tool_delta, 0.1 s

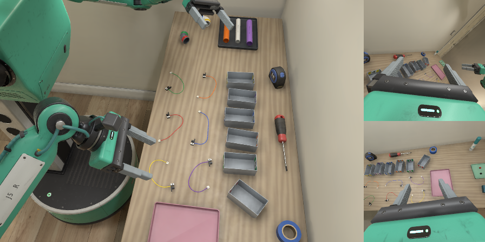R -81 562 289, 72 69 -2, -4 0 -100, 76. L 102 546 731, 47 18 -86, -75 -42 -50, 110. Camera 828, -1 82 57, 100 1 0

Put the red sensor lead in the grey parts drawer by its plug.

R485454531503489491488 L500500499500500500500
